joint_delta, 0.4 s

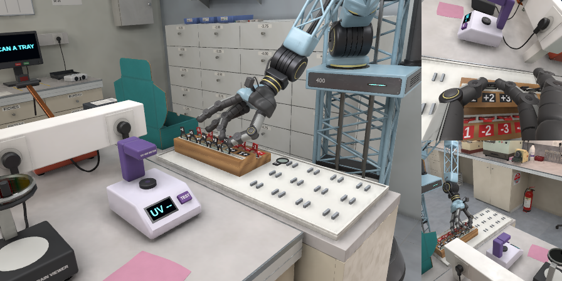R joints -34 40 -41 132 -1 -29 104, 727 -84 107, 71 -28 -65, -15 -96 26, 13, tips 0 -20 176, 30 95 176, 0 16 178, -30 95 176. Torso joints 597. Camera 1427 468 430, -70 -62 -35, -65 76 -5

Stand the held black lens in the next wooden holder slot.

R504510506500503491502488t500500500i500500500m500499500r500499500
